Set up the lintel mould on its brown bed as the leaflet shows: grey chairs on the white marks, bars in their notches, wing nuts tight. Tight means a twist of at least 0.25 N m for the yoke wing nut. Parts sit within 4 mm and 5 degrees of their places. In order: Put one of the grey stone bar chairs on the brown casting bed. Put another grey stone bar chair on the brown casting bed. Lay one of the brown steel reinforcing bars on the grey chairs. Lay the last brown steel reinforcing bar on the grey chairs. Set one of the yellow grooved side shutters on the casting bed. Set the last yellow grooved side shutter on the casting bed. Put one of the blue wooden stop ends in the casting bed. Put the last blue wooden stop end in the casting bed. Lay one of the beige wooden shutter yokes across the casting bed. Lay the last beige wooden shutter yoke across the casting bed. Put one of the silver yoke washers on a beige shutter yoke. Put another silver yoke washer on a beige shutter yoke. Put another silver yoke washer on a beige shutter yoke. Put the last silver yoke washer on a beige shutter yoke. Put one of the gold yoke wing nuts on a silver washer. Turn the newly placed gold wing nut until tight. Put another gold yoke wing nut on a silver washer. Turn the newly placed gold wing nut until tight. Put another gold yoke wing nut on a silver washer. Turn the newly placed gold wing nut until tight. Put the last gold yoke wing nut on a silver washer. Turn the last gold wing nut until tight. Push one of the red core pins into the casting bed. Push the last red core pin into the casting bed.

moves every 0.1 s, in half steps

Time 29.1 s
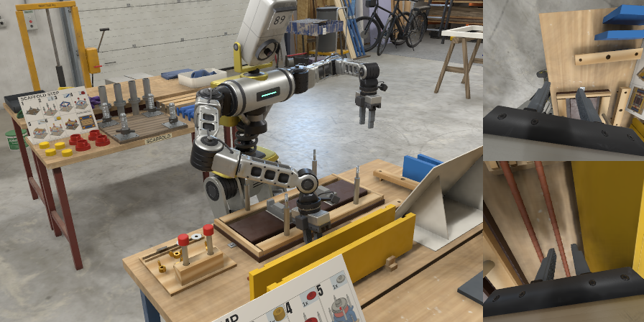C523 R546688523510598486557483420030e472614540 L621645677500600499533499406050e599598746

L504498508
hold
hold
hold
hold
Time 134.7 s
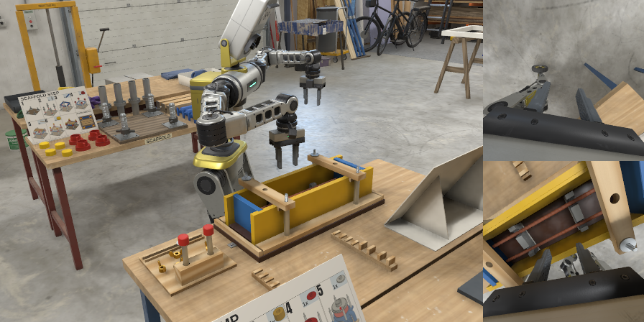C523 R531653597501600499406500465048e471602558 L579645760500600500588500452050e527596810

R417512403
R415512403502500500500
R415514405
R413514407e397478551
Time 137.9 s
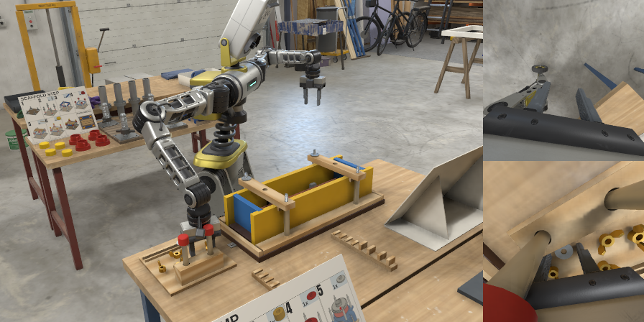C523 R463697532500600500406500466048e427596575 L579645760500600500588499452050e527596810

R498502500500500500460
R498502500500500500460
R500502500500500500466
R500502500
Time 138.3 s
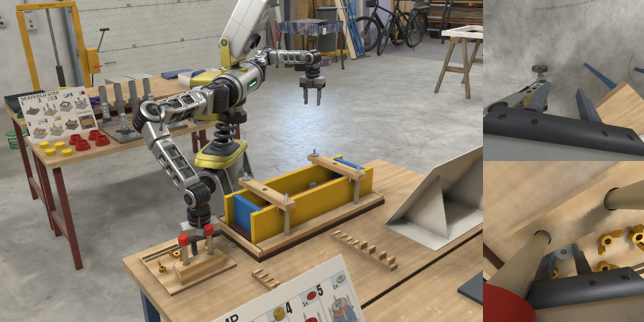C523 R463697532500600500406500466033e427596575 L579645760500600500588500452050e527596810

R500492500
R500476500
R500450500
R500424502
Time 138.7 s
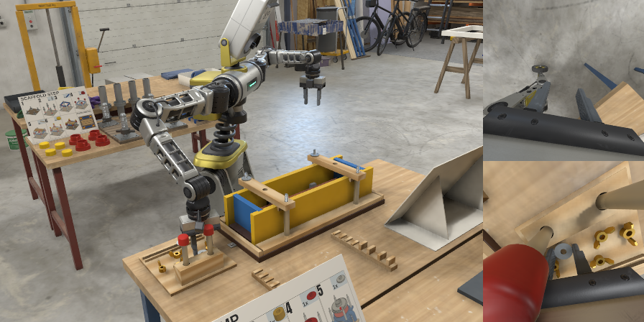C523 R463689532500600500406500466033e424595577 L579645760500600500588500452050e527596810

R508412506
R526414514e480484522
R554426527e490494510
R585438541
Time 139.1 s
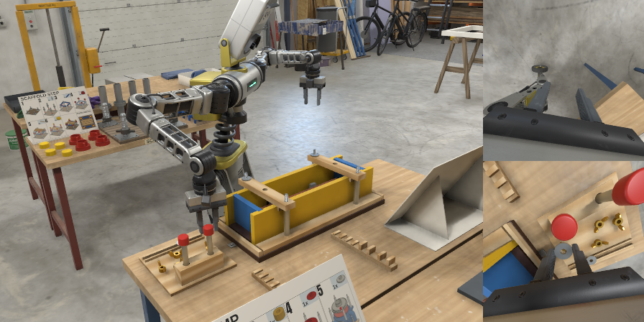C523 R471672537500600500406500466033e420591582 L579644760501600500588499452050e527596810

R603448551
R609456557
R611456557
R611460557e555520455
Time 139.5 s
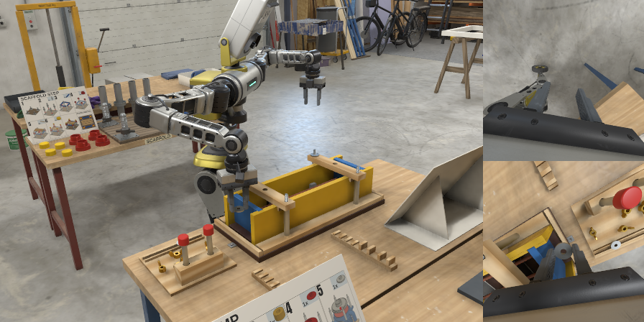C523 R495662548500600500406500466033e427591575 L579645760500600500588500452050e527596810

R613468559e567526451
R615474558
R617480558
R617488558
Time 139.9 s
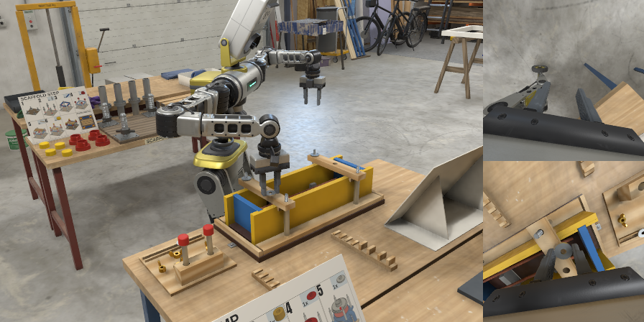C523 R520657561500600500406500466033e445596564 L579644760501600500588499452050e527596810

R617492558
R617492560
R615490560
R615490558
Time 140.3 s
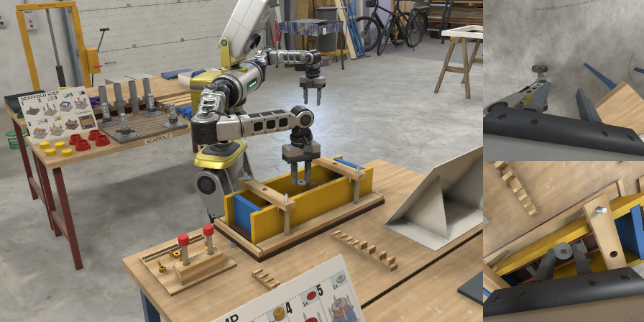C523 R545655574500600500406500466033e471601558 L579645760500600500588500452050e527596810

R617490558
R617490560e628506522
R617490560e622496532
R617492560
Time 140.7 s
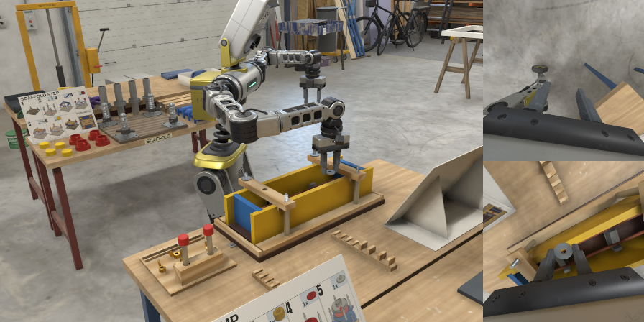C523 R570653586499600500406499466033e499603562 L579645760500600500588500452050e527596810

R613492559
R607494555
R589500545
R562504531
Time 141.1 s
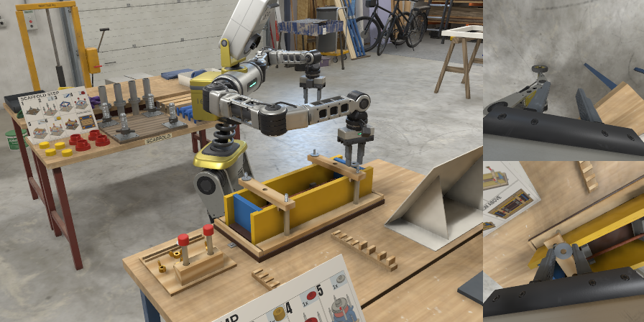C523 R591652597499600500406499466033e521602574 L579645760500600500588500452050e527596810

R536504516
R514502504
hold
hold
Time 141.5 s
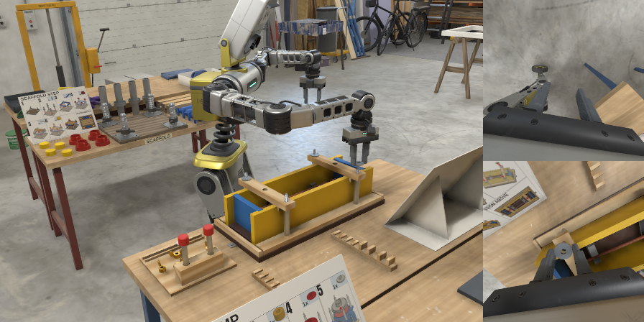C523 R594652598500600500406500466033e525602578 L579645760500600500588500452050e527596810

hold
hold
R500500500
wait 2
R500506502
R498512502
R498514502498500500500
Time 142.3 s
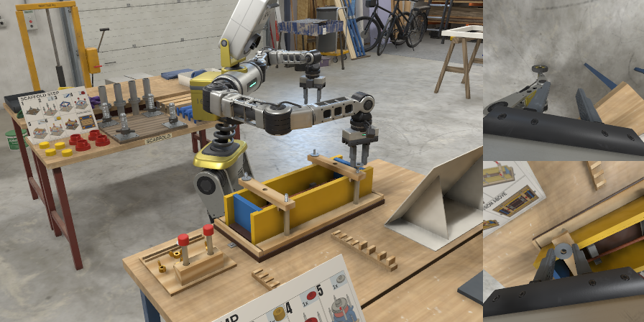C523 R594654599500600500406500466033e525603578 L579645760500600500588500452050e527596810

R498512502
R498508502
hold
hold
hold
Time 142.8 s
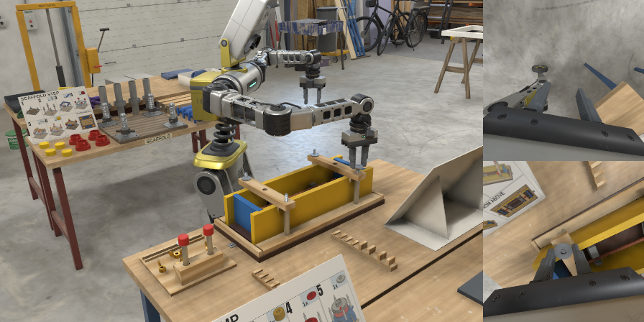C523 R594655599500600499406500466033e525604578 L579645760500600500588500452050e527596810

R500512500
R500522500
R500526500
R502520500
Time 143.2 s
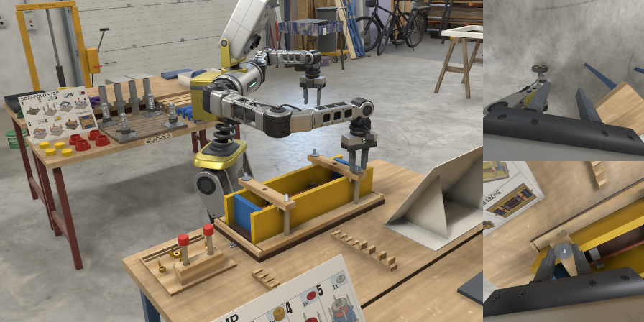C523 R594659599500600499406500466033e525605578 L579645760500600500588500452050e527596810

hold
hold
R500500500
hold
R500500500500500500515
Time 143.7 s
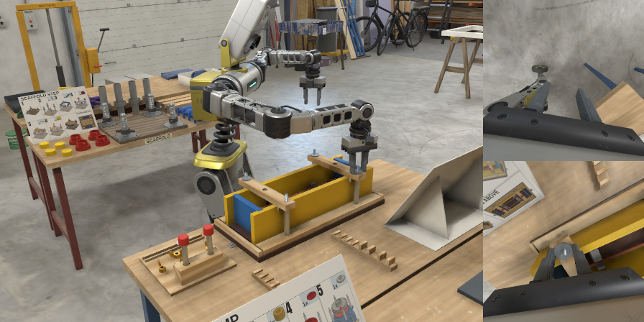C523 R594660599500600499406500466033e525606578 L579645760500600500588500452050e527596810

hold
hold
hold
R500498500
R498482500
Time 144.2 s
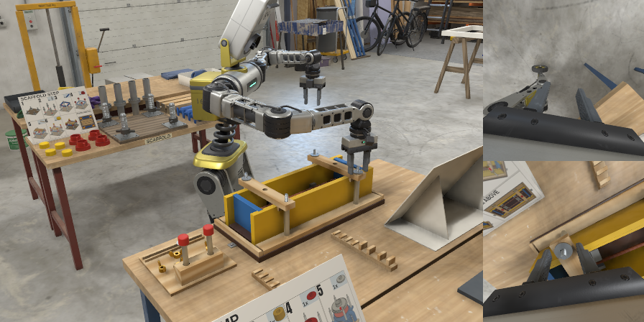C523 R594660599500600499406500466048e525606578 L579645760500600500588500452050e527596810

R494464498500500500503
R480448492500502500500
R462442487500508500500
R432456477500512500500
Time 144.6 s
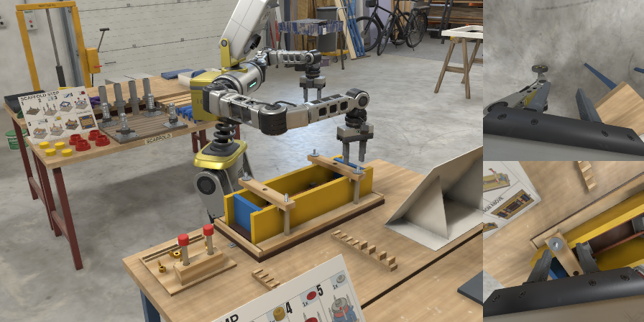C523 R588649597500600499405500470048e521602574 L579645760500600500588500452050e527596810

R406476467500516502500
R389490461502520502500
R383496462502522500500
R379498462502522500500
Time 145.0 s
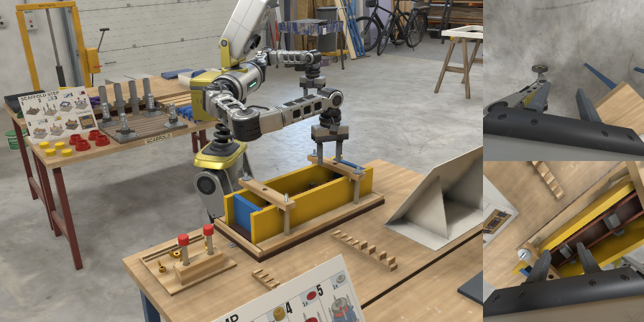C523 R564647589501600499401501484051e501601563 L579645760500600500588500452050e527596810

R379498462502522502500
R381496460500522502500
R381498460500522502500
R379498462502522502500
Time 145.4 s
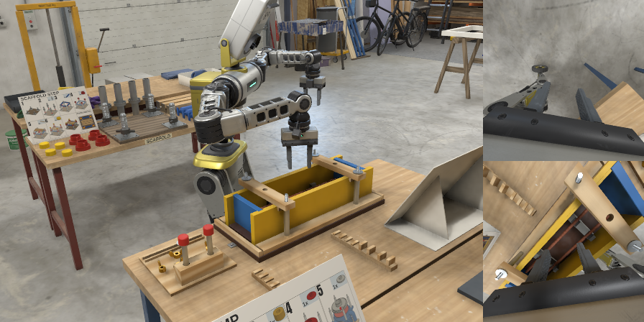C523 R538646581501600500400501500051e474600558 L579645760500600500588500452050e527596810

R381496462502522502500
R388496463500520502500
R400498467500518500500
R424498475500512500500
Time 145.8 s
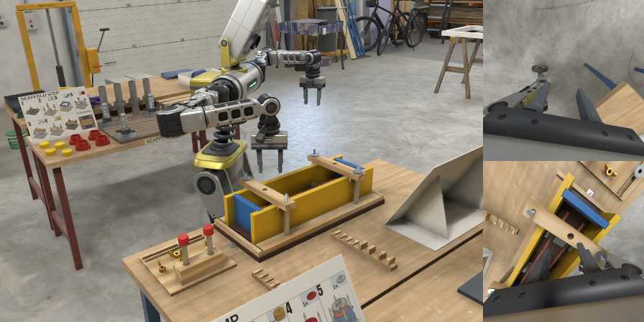C523 R515645574501600500401501515051e446597563 L579645760500600500588500452050e527596810

R450498483500508502500
R476500490
R492502496502502502500
hold
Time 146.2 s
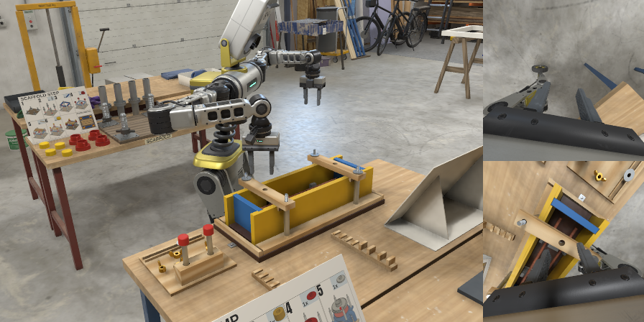C523 R511645572500600501402500517051e439595567 L579645760500600500588500452050e527596810

R500500500500500500500
B500500499
B501500493
B502500481
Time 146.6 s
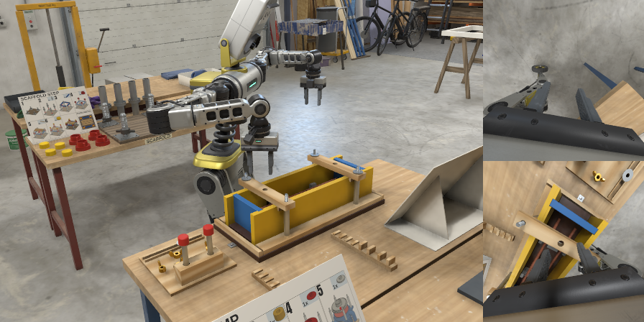C523 R510645572500600500402500518051e438595567 L579645759500600500588499452050e528596809

B503500467
L502500498 B504500455
R498500500 B505500445
B506499436
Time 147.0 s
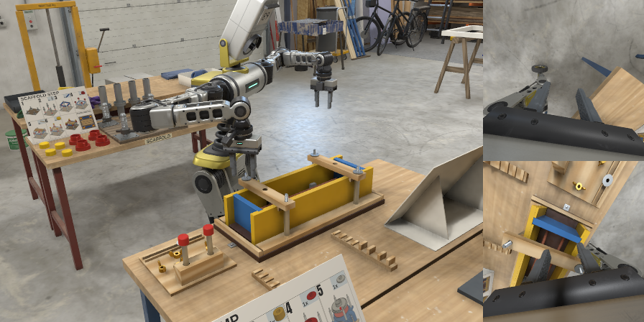C523 R494645568500600500405500532051e424595573 L591645743500600500579500439050e545596802

B506499429
L500500498 B507500426
R498500500 B507500425
B507500426
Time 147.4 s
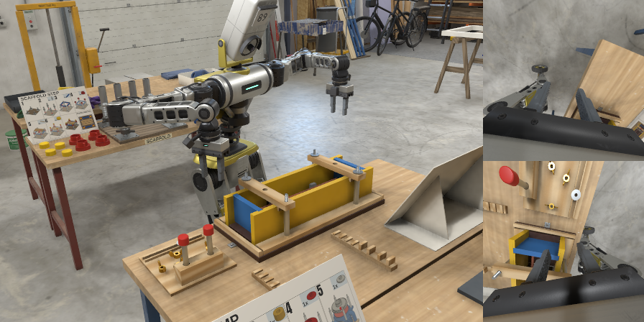C523 R469645567500600500415500553051e403595587 L603645715500600500564500423050e571596784

B506499430
B506499436
B505500445
R502500500 B504500456
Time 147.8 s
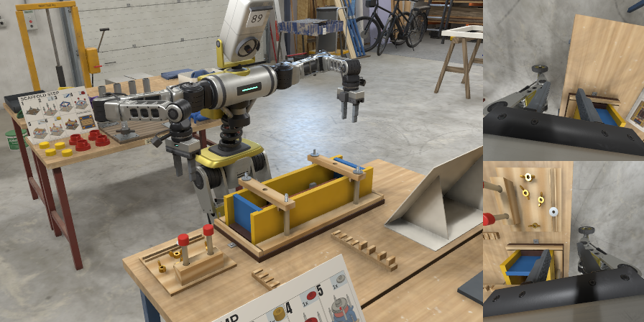C523 R449645570500600500426500567051e387595603 L608645692500600500549500413050e590596764

R502500500 L500500502 B503500469
B502500482
R502500498 L500500502
L500500504
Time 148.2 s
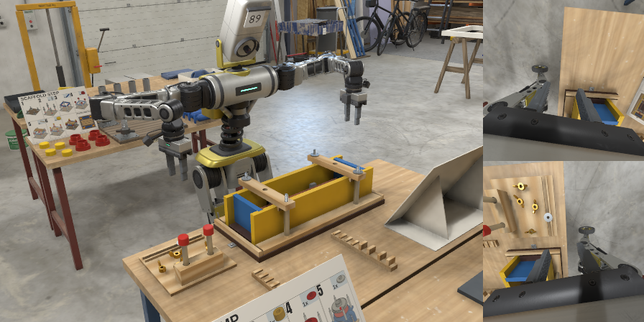C523 R445645571500600500429500571051e383595609 L608645686500600500545500411050e595596757

hold
hold
hold
R500518492
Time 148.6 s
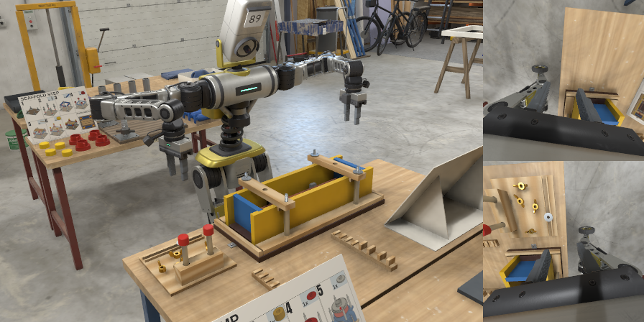C523 R445645571500600500429500571051e383595608 L608645686500600500545500411050e594596757

R500540484500498500496
R500568472500496500500
R499592462500494500500
R499610456498494500500
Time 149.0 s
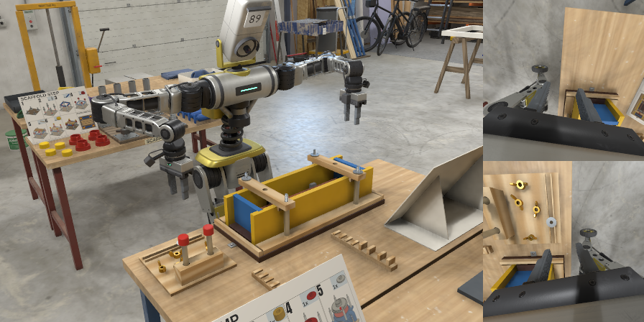C523 R445659566500600501427500569047e385596605 L608645686500600500545499411050e594596757

R497616454498494500500
R497614454498494500500
R497604458498494500500
R500578468
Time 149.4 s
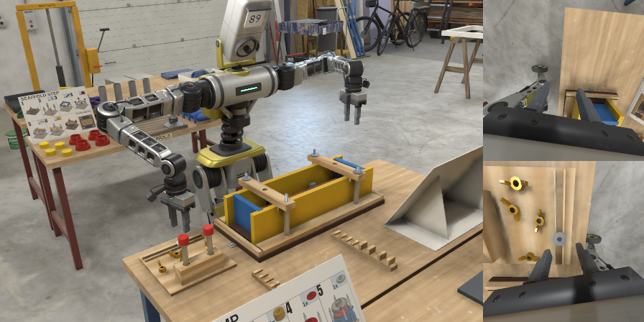C523 R444685555500600500424500565047e391600596 L608645686500600500545500411050e594596757

R500552478498498500500
R500524488498498500500
R500508496
hold
hold
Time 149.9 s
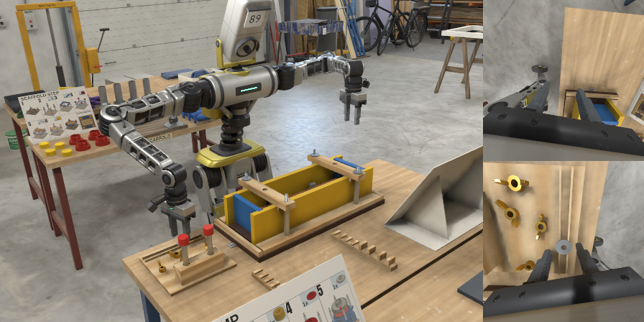C523 R444690553500600499423500564047e393602593 L608645686500600500545500411050e594596757

hold
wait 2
R500510502
R502520502
R502524502
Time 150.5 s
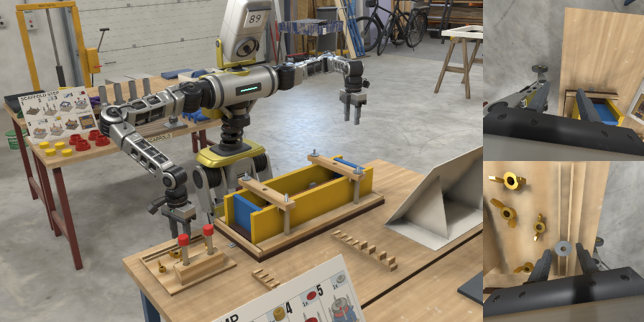C523 R445693553500600499423500564047e394603592 L608645686500600500545500411050e594596757

R500520500
R500512500
hold
hold
R500500500500500500460
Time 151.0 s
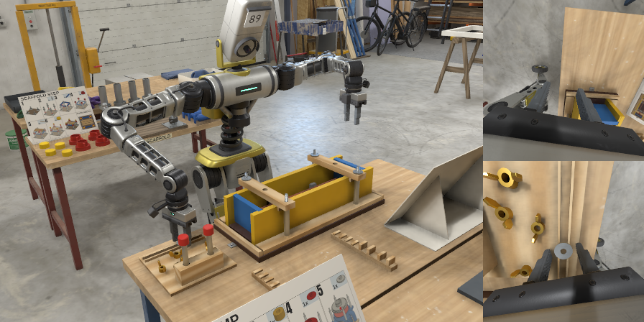C523 R445695553500600499423500564047e395604592 L608645686500600500545500411050e594596757

R500500500500500500460
R500500500500500500461
hold
R500496500
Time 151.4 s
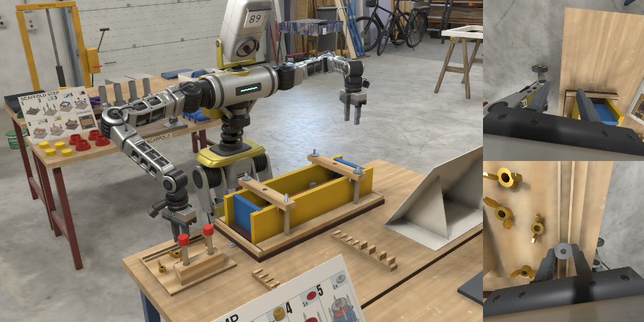C523 R445695554500600499423500564032e395604592 L608645686500600500545500411050e594596757

R500482500
R504464500
R522448500
R546438499
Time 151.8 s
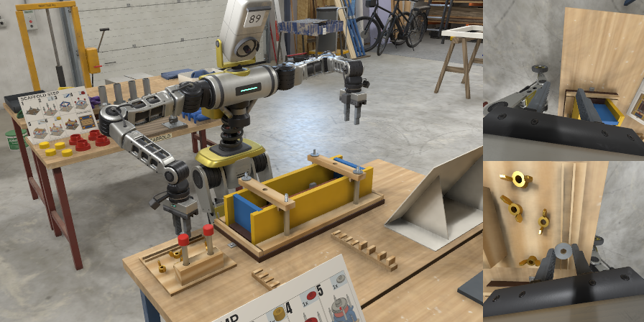C523 R448686553500600499423501564032e394602593 L608644686500600500545500411050e594596757

R576440499
R602446501e547512453
R614448500e567514443
R616448498e575510443
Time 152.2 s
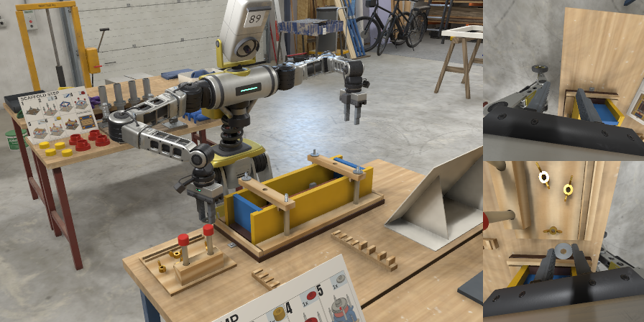C523 R469674553500600499423500564032e403605584 L608644686500600500545500411050e594596757

R616450500
R616448498
R616448498
R616448500
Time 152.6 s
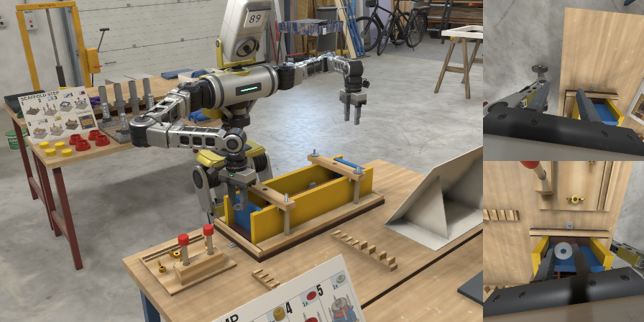C523 R494663553500600500423500564032e422606573 L608645686500600500545500411050e594596757

R616448500
R616450500
R612460501e608482487
R604474501e604480495
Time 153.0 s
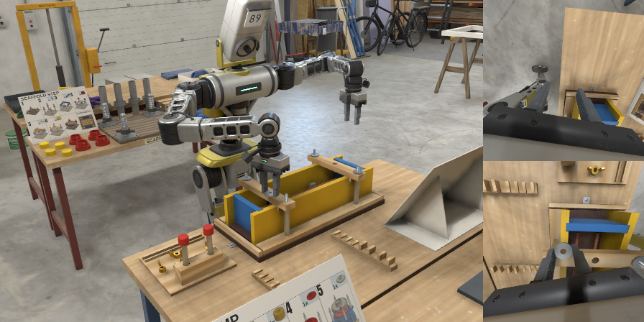C523 R516654553499600500423500564032e446603567 L608644686500600500545500411050e594596757

R580490499e578488501
R552500499e552498503
R524502498e526502502
hold
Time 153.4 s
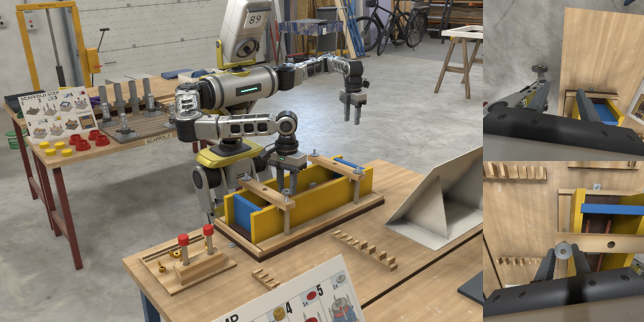C523 R529653553500600500423500564032e458602568 L608645686500600500545499411050e594597757

R500500500
hold
hold
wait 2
R498506502500500502500
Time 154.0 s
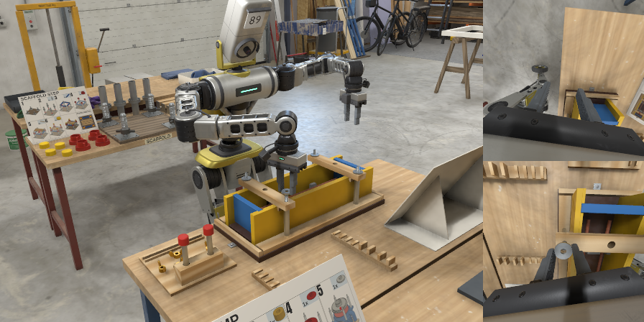C523 R529653553500600499423500564032e458602568 L608645686500600500545500411050e594597757

R498510502
R500512502
R500512502
hold
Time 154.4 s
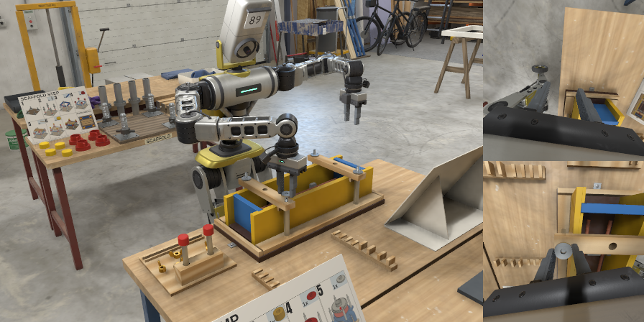C523 R528655553499600500423500564032e458603568 L608645686500600500545500411050e594597757

hold
hold
R500512498
R500524500
R500526500
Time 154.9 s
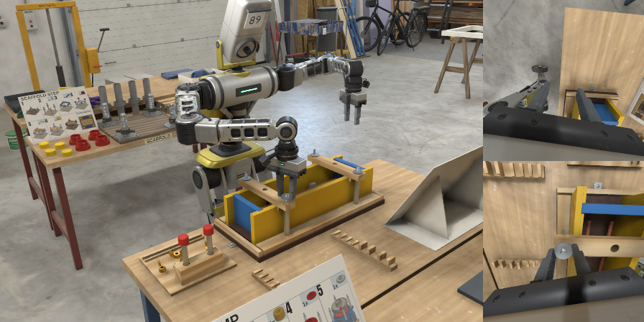C523 R528658553499600500423499564032e458604568 L608645686500600500545500411050e594597757

R500518500
R500510500
R500504500
hold
hold
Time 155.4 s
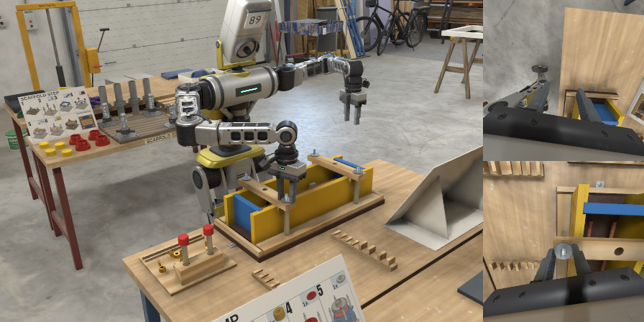C523 R528660553499600499423500564032e458605568 L608645686500600500545499411050e594597757

R500502500500500502516
hold
hold
hold
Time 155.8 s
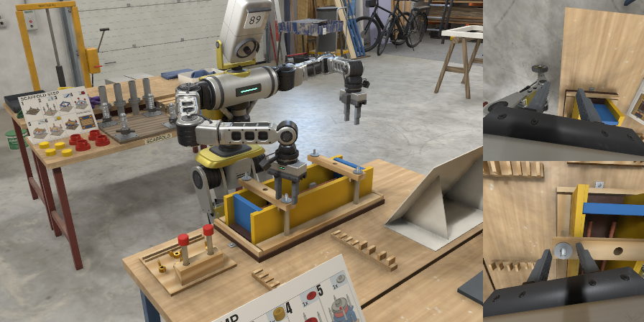C523 R528660553498600499423499564048e458605568 L608645686500600500545499411050e594597757

R500492500
R500474500
R496452498500496500486
R486436498500488500500
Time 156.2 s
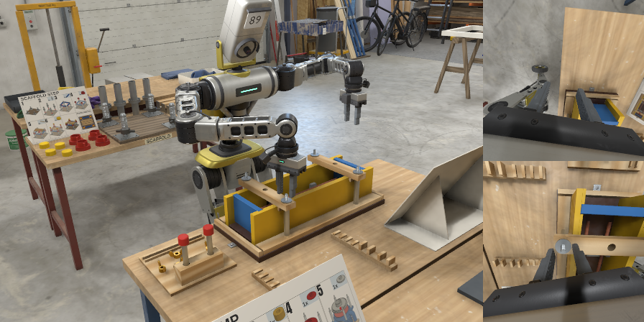C523 R528653553498600499422499562034e458603568 L608645686500600500545500411050e594597757

R470448494500472500500
R452480491500456500500
R434514487500438500500
R416536485500420500500
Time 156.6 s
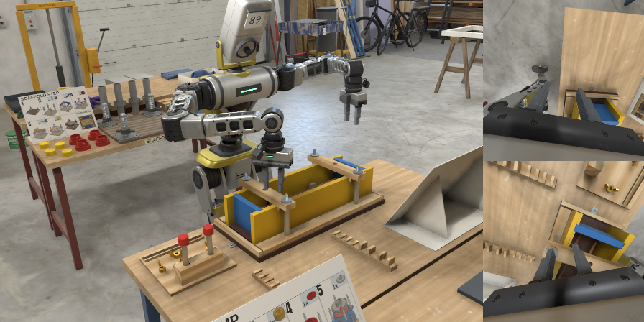C523 R518650551499600499407500536034e448601567 L608645686500600500545500411050e594597757

R404546483502410500500
R402546483502408500500
R402546483500408500500
R402548483500406502500
